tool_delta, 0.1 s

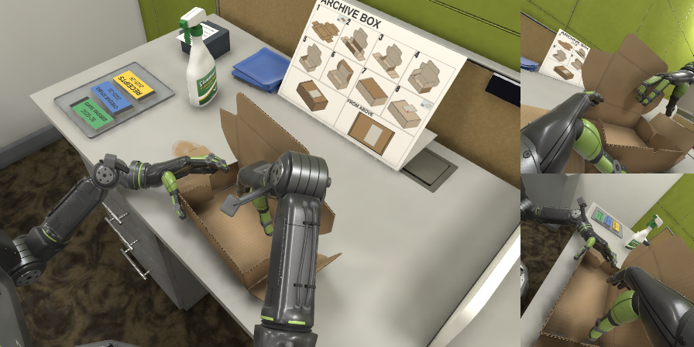R -5 638 460, -1 100 0, -48 0 88, 91, tips 15 -7 124, 20 98 127, 4 100 125, -13 98 122, -28 100 105. L -114 715 557, 76 27 -59, -65 31 -69, 96, tips 15 21 117, 21 -117 117, 6 -120 116, -6 -120 114, -28 -112 96. Base. Camera 781, 1 76 65, 100 -1 0

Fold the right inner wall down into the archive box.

R490455484495501494482t501510500i500494498m500487501r500489500l500498501 L493502503498500496500t500501500i500500500m498502500r493505504l500500500 B500500500
